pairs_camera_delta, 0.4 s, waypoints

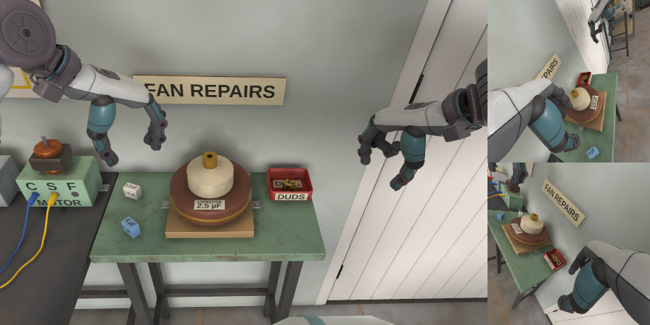R 264 11 639, -4 75 66, -51 -58 64, 35, tips 21 20 154, 21 96 155, 9 54 92. L -201 -28 603, -5 76 65, -72 42 -55, 59, tips 22 -18 153, 34 -98 154, 9 -98 154. Base. Camera 1432, 4 -76 -65

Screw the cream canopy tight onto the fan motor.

done
